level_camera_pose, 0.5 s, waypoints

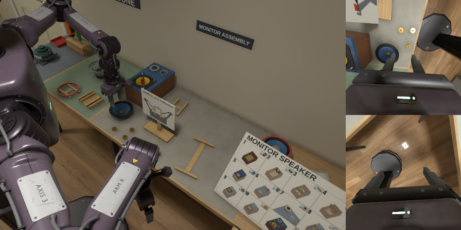R -85 787 362, 0 100 0, 45 0 -89, 110. L -249 789 858, -1 100 0, -56 0 -83, 44. Base. Camera 979, 1 71 70, 100 -2 0
R479697340500600500545500411110 L438697464499600500444500417044 B500500500

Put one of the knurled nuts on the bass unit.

L475698433500600500444500417044
